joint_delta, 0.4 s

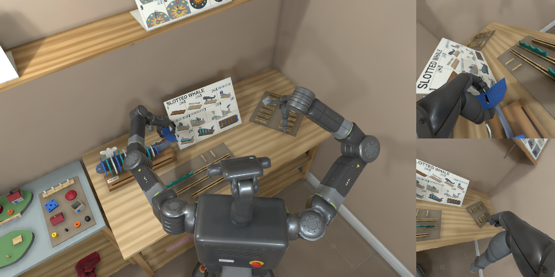R joints 112 38 -57 106 83 -115 63, 408 -157 517, 0 0 -100, 100 0 0, 96, tips 15 -12 123, 21 106 124, 4 106 125, -13 107 122, -28 104 102. L joints 74 42 -59 36 104 -80 -68, 588 394 155, -7 -6 -100, -55 84 -1, 40, tips 15 -19 124, 24 -74 125, 6 -73 125, -10 -43 56, -22 -42 51. Torso joints 321. Base. Camera -366 35 1360, 61 9 -79, 8 -100 -4

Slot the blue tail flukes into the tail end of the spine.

R501499500500501499501500t500500500 L538432489354490448443482t500489499i499506499m500506499r500501500l500500500 B500500500
